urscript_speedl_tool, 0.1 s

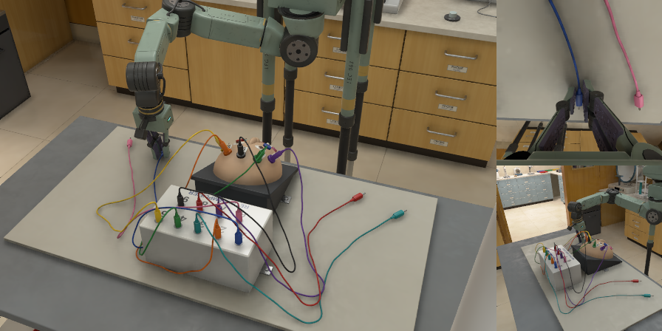R -243 863 1164, 4 99 15, -95 -1 31, 11. Base. Camera 896, -1 62 79, 100 2 0

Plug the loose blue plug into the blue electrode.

speedl(in_tool([-0.003, -0.009, -0.049, 0.00, 0.00, 0.00]), a=5)
rq_move(255)
set_base([0.000, 0.000, 0.00])
